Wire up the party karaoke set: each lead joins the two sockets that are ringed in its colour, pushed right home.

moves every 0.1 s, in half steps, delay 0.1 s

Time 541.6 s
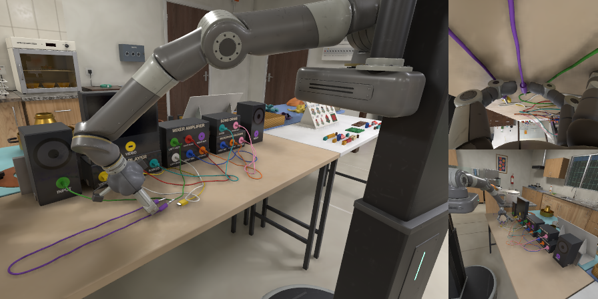C519 R444610423536586535441492580019t500477657i530624657m500519660r470624657e497490396

Rt500503501m500495500
Rt500503501m500495500
Rt500503501m500495500
Rt500504501m500495500
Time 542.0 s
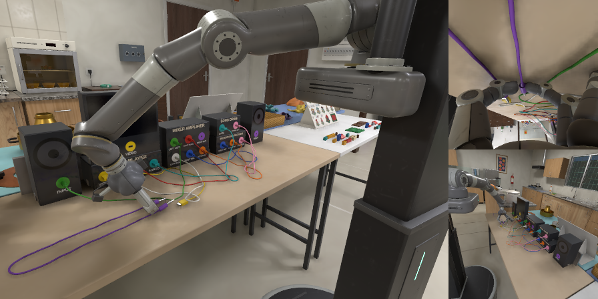C519 R444610423536586535441492580011t500480657i530624657m500513660r470624657e497490396

Rt500504501m500495500
Rt500504499i500499501m500493496r500499501
Rt500512493i500495504m500479486r500495504
Rt500520488i500493506m500469476r500493506
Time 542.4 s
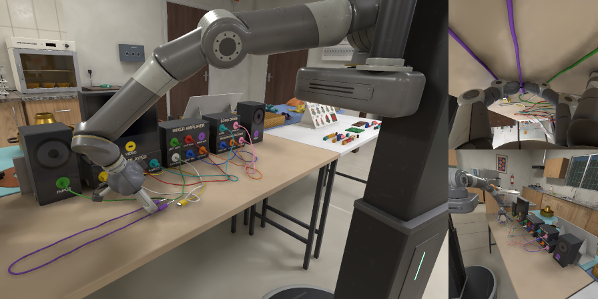C519 R444610423536587535441492580007t500481658i530624657m500511661r470624657e497490396

Rt500522486i500493506m500466472r500492506
Ri500492506r500492506
Rt500523486i500492506m500465472r500492506
Ri500492506r500492505
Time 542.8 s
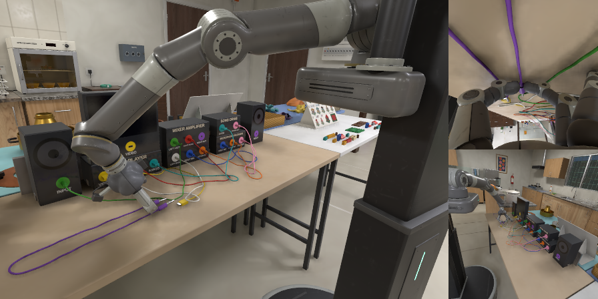C519 R444610423535587535441491580006t500482658i530621660m500511661r470617663e497490396

Ri500492506r500492505
Rt500523485r500492505
Rr500492505
R504504504i500492506r500492504
